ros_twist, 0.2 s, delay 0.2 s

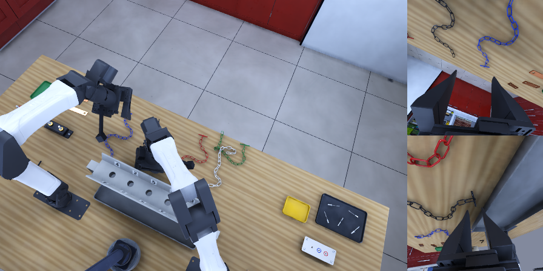R 300 49 837, -22 34 -92, -89 -45 5, 27. L 386 239 933, 40 -8 -91, -21 96 -18, 75. Camera 55 -198 1788, 42 14 -90, 42 -90 6

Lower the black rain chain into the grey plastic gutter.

right_twist: {linear: {x: -0.001, y: 0.005, z: -0.005}, angular: {x: 0.01, y: -0.02, z: 0.01}}
right_gripper: {position: 0.027}
left_twist: {linear: {x: 0.000, y: 0.000, z: 0.000}, angular: {x: 0.00, y: 0.00, z: 0.00}}
left_gripper: {position: 0.075}
